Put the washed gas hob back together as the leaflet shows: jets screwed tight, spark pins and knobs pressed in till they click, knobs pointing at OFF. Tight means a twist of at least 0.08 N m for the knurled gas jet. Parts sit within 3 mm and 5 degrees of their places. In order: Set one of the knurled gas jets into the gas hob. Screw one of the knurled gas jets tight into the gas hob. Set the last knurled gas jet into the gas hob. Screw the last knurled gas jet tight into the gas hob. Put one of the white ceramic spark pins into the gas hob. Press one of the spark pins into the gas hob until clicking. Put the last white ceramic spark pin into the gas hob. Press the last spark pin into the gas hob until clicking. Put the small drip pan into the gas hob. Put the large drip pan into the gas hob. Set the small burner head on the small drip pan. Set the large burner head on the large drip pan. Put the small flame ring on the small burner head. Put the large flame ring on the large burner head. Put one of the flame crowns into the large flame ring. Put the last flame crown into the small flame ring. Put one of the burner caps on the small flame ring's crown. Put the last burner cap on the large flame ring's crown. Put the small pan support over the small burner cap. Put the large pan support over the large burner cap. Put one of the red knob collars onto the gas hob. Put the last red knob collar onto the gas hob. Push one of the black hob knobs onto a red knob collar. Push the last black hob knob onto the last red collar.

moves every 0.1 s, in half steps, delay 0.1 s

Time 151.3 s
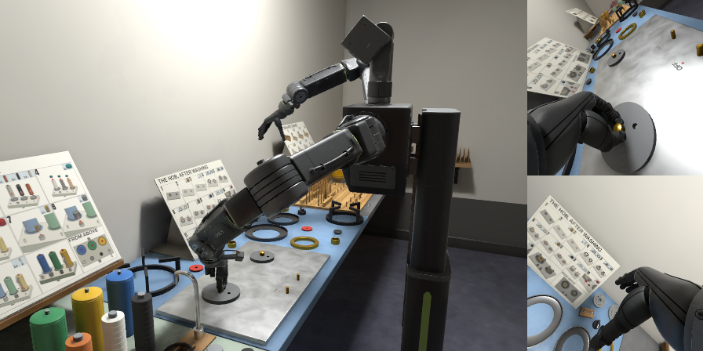C513 R510545641500600500407500536081t513490603i518589604m503589605r489590602l476588586e603476639 L473628496499600499485499401007t513471603i519451605m506451605r492465547l482465542e508542428

L502500499501622498500
L502500499500616500500e444512578
L502500499498580499500
L502500499498540501500
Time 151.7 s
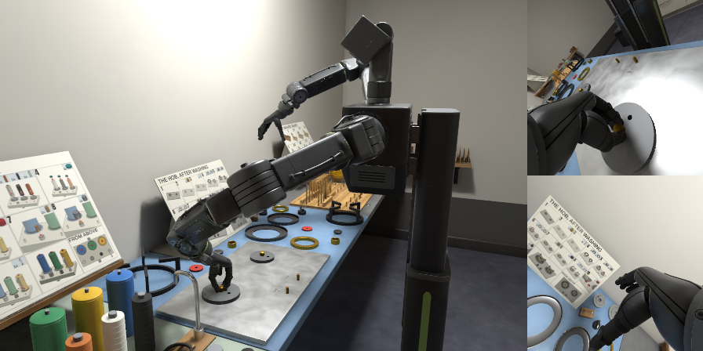C513 R510545641500600500407500536081t513490603i518589604m503589605r489590602l476588586e603476639 L473628496500600501422501437007t513472604i519452605m506452605r492465547l482465542e498545440

hold
hold
hold
Lt501488496i499506498m499506497r500499500
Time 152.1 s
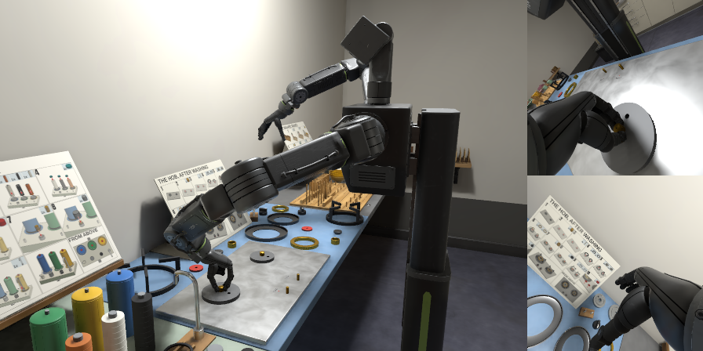C513 R510545641500600500407500536081t513490603i518589604m503589605r489590602l476588586e603476639 L473628496500600500413500451007t513472604i519452605m506452605r492465547l482465542e496545444

L502500499498498499500t500496499i500502499m500502499
L502500499500496500500t500501500i500499500m500499500r500501500
L501500498500486500500t500501500i500498500r500501500
L501500498500454500500t500502500i500498500m500498500
L502500499500418500500t500502500i500497500m500497500
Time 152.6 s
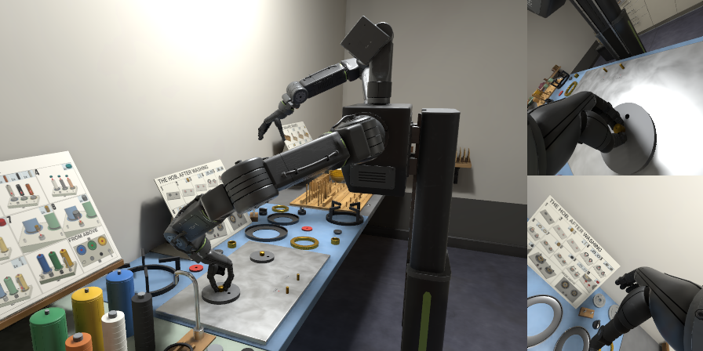C513 R510545641500600500407500536081t513490603i518589604m503589605r489590602l476588586e603476639 L473628496500600500415500447011t513474604i520450605m505450605r492465547l482465542e497545442

L502500499499392502500t500504500i500496500m500496500e547484434
L502500499502382501500t501504500i499495500m500496500
L501500498502380501500m501496500
L501500498502382501500i500496501
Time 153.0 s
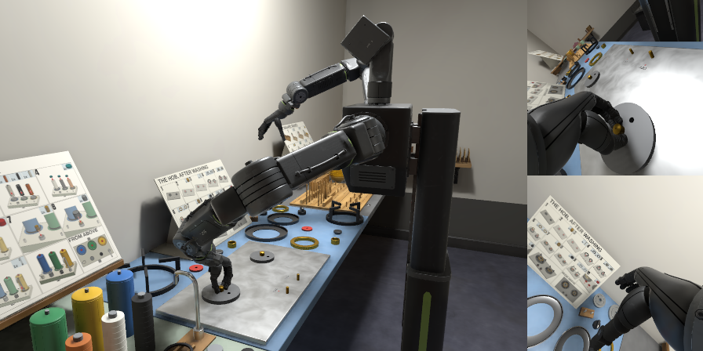C513 R510545640500600500407500536081t513490603i518589604m503589605r489590602l476588586e603476639 L474628496500600499456499410017t513477604i519448604m505447604r492465547l482465542e503543433

L500500500501398502500e530472465
L502500501501418502500t500499500m500499501
L501500502502432501500t500498500m500500501
L503500503502436501500m499501501e521504483
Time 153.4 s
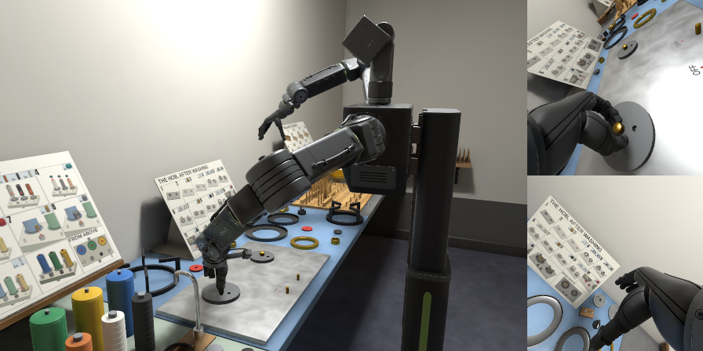C513 R510545641500600500407500536081t513490603i518589604m503589605r489590602l476588586e603476639 L473628495500600498523498403020t514478604i519446605m506444605r492465547l482465542e510538425

L503500503502434501500
L504502501502428501500m500501500e536540481
L501502498501422502500
L499502498501408502500
